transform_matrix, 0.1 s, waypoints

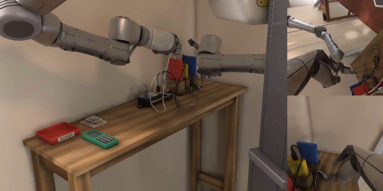R 711 -112 69, 48 16 -86, 45 -89 9, 13, tips 15 31 134, 16 74 137, 6 47 80, -11 43 71. L 548 90 218, 78 -47 -42, 52 86 0, 5, tips 16 -36 134, 17 -66 135, 7 -47 80, -11 -43 71. Base. Camera -574 415 449, 93 -18 -31, -21 -98 -4
right matrix: 0.750 0.453 0.482 0.711 0.432 -0.887 0.163 -0.112 0.501 0.087 -0.861 0.069; gripper: 0.013; thumb: 0.015 0.031 0.134; index: 0.016 0.074 0.137; middle: 0.006 0.047 0.080; ring: -0.011 0.043 0.071
left matrix: -0.359 0.515 0.779 0.548 0.216 0.857 -0.467 0.090 -0.908 0.001 -0.419 0.218; gripper: 0.005; thumb: 0.016 -0.036 0.134; index: 0.017 -0.066 0.135; middle: 0.007 -0.047 0.080; ring: -0.011 -0.043 0.071
base: 0.000 0.000 0.000

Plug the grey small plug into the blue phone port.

right matrix: 0.779 0.371 0.507 0.712 0.339 -0.928 0.158 -0.106 0.528 0.049 -0.848 0.050; thumb: 0.015 0.029 0.134; ring: -0.011 0.044 0.070
left matrix: -0.358 0.515 0.779 0.548 0.216 0.857 -0.468 0.090 -0.908 0.001 -0.418 0.219; gripper: 0.006; index: 0.017 -0.067 0.136
base: 0.000 0.000 0.001
